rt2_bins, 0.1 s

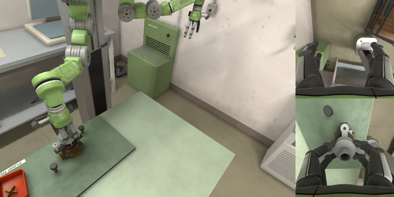R 291 -537 126, -1 0 -100, -98 20 1, 40, tips 19 -28 146, 18 28 146, -18 28 146, -18 -28 146. L 418 474 287, 0 0 -100, 0 -100 0, 126, tips 18 74 147, 18 -74 147, -18 -74 147, -18 74 147. Base. Camera 775 -781 745, -35 67 -65, 85 52 8

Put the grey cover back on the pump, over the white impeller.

0 128 128 123 128 128 128 205 128 128 128 128 128 128 128 128 128 128 128 128 128 128 128 128 128 128 0 128 128 128 128 128 128 128 128 128 128 128 128 128 128 128
